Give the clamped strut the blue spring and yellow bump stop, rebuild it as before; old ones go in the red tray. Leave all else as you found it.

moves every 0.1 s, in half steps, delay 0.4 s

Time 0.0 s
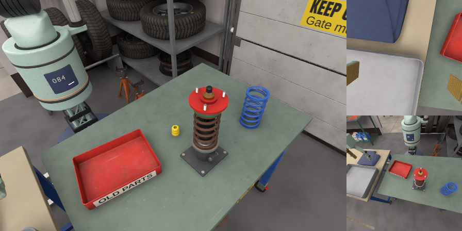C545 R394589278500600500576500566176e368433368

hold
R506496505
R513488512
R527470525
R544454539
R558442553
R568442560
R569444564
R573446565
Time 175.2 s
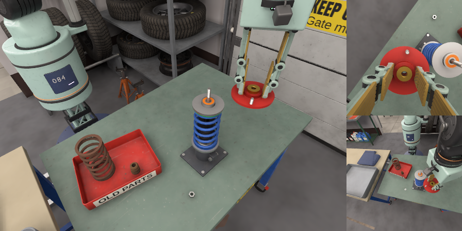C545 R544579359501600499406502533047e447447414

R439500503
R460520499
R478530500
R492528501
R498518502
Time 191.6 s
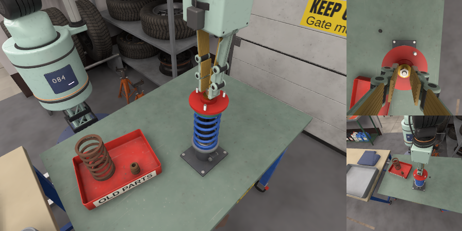C545 R519583360500600500568500427027e435435415

R500500500500418500500
R500500500500418500500
R500498500500420500500
R500500500500420500500
R500500500500420500500
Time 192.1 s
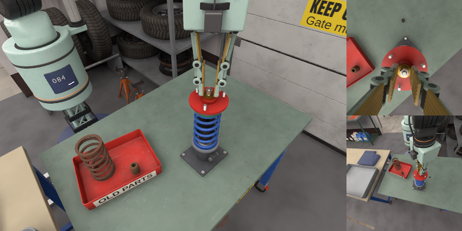C545 R519583360500600500600500495027e435435414

R500500500500420500500
R500500500500420500500
R500500500498418500500
R500500500498418500500
R500498500500420500500
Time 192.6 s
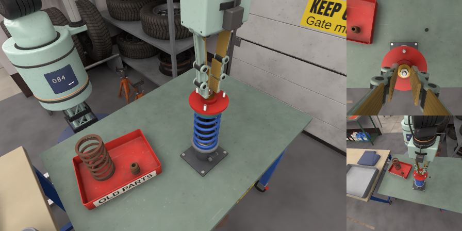C545 R519583360500600500575499566027e434435414

R500500500500420500500
R500502500500420500500
R500500500500420500500
R500500500500420502500
R500500500500418500500
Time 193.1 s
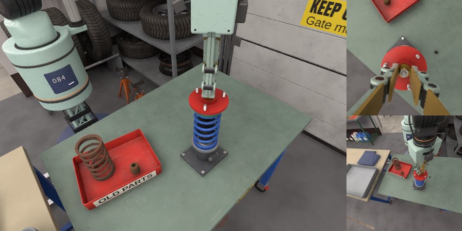C545 R519582360500600500507500600027e434435414

R502498500500418500500
R500498500500420500500
R500500500500420500500
R500500500500418500500
R500500500500418500500
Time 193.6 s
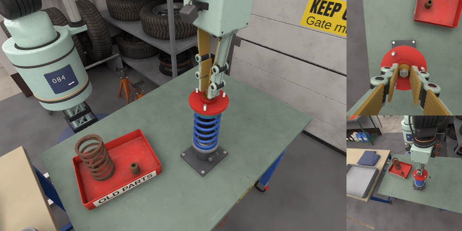C545 R519583360500600500435500576027e435435414

R500500500500420500500
R500500500500430500500
R500500500500460500500
hold
hold
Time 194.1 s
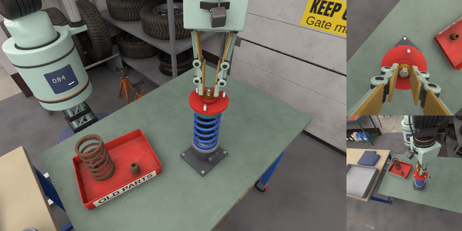C545 R519582360500600500400500509027e435435414

R500500500500502500481
hold
hold
hold
hold
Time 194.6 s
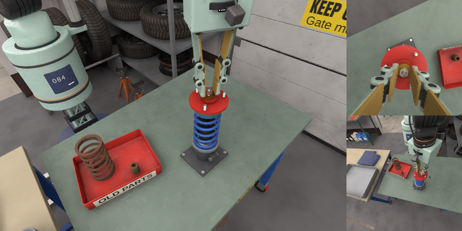C545 R519582360500600500401500484027e435435415

hold
hold
hold
R500500500500534500500
R500500500500568500500
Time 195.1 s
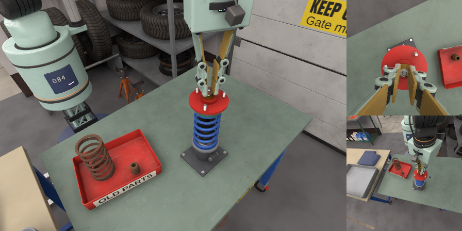C545 R519582360500600500401500484016e435435415

R500500500500580500500
R500500500500580500500
R500500500500580500500
R500500500500580500500
R500500500500582500500
R500500500500582500500
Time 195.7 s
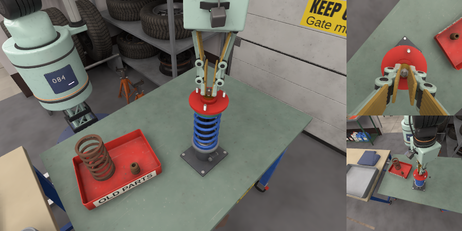C545 R519582360500600500408500540016e435435414

R500500500500580500500
R500500500500580500500
R500500500500582500500
R500500500500582500500
R500500500500580500500
